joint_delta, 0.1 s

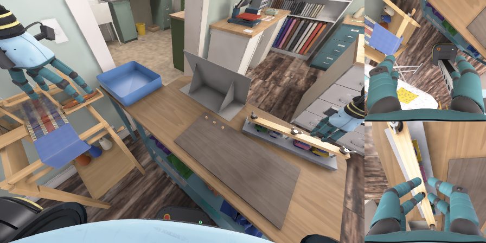R joints 65 76 -61 79 -97 94 40, 462 -520 141, -1 0 -100, -78 63 1, 11, tips 18 -14 129, 19 13 128, -19 12 128, -19 -12 128. L joints 154 76 -121 110 115 -114 125, 363 359 363, 0 0 -100, 0 -100 0, 112, tips 19 66 131, 19 -66 131, -19 -66 131, -19 66 131. Torso joints 704. Base. Camera 128 7 578, 62 7 -78, 11 -99 0

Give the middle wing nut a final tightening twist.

R515409494450457498541495t500504499i500493498m500492498r500508498 L500501500501500499500500 B500500500
